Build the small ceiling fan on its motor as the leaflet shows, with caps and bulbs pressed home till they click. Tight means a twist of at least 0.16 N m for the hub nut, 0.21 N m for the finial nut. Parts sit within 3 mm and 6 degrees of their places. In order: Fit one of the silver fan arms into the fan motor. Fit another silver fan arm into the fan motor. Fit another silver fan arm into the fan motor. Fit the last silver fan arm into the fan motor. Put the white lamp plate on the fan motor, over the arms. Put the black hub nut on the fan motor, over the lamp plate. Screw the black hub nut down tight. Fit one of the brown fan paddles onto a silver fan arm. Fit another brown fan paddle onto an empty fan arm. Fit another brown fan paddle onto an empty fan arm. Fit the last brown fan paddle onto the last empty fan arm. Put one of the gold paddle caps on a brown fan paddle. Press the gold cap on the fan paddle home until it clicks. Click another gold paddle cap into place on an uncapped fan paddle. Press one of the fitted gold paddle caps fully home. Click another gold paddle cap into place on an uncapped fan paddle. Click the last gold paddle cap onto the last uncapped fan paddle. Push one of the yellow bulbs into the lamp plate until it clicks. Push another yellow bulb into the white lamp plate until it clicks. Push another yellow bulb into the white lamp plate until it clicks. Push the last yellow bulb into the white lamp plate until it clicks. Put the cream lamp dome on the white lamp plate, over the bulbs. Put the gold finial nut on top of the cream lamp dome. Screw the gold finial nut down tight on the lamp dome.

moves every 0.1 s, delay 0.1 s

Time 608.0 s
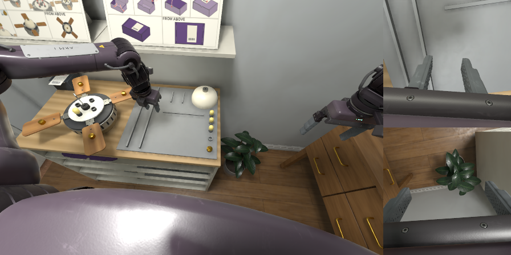C557 R601600306500600500402500518110e620516236 L454632358505599514594500467042e396536302 E510557

L560512499501512499500
L561513500501512499500
L561513501502512499500
L560513501502512499500
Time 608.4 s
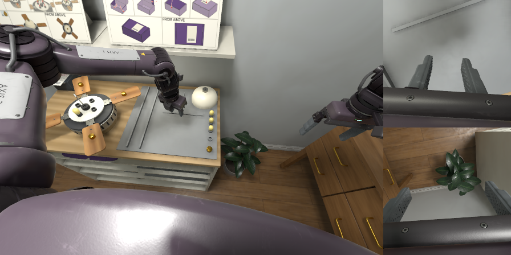C557 R601601306500600500402500518110e620516236 L481638359508599514586500450042e415538312 E510557

L560512501502512499500
L560511501502512498500e553509507
L554510502501511498500
L546509502501509499500
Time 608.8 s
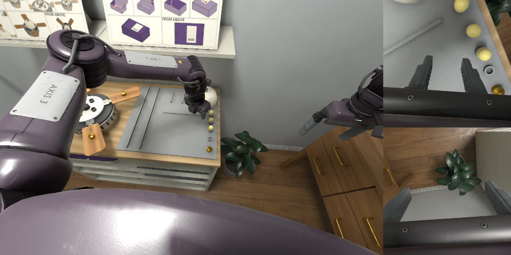C557 R601601306500600500402500518110e620516236 L508644360513598515576500435042e437543317 E510557

L532506501502506499500
L518503500501504499500
L506501500
hold
